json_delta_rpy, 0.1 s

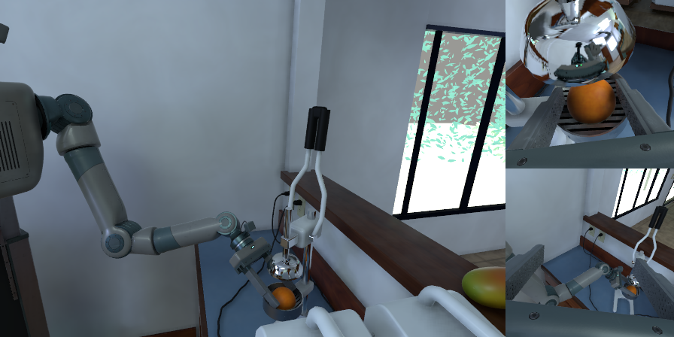R 430 -35 827, 7 93 -36, 100 -8 -2, 128. L 786 382 208, 83 -13 -55, -15 -99 0, 74. Camera 1026 -216 751, -49 83 -27, 86 51 3

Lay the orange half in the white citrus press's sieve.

{"left": {"position": {"x": -3.0, "y": 0.3, "z": 2.4}, "grip": 0.64}}
